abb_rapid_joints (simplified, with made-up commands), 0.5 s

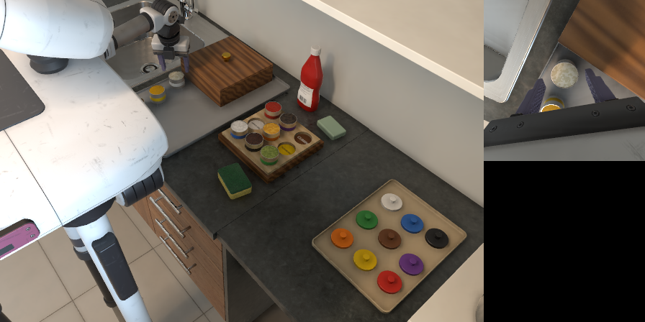R joints -90 94 91 79 91 82 146, 644 490 78, 11 11 -99, 71 -71 0, 68. Torso joints 637. Base. Camera 52 -574 951, 43 51 -75, 77 -63 1
MoveAbsJ [-90.4,93.7,91.2,79.0,91.0,81.8,146.2], v10, fine, tool0;
g_MoveTo 68.3;
Set_torso [636.6];
Set_base [0.0,0.0,0.0];

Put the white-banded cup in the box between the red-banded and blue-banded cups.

MoveAbsJ [-90.5,93.0,91.9,79.3,91.8,80.8,145.8], v20, fine, tool0;
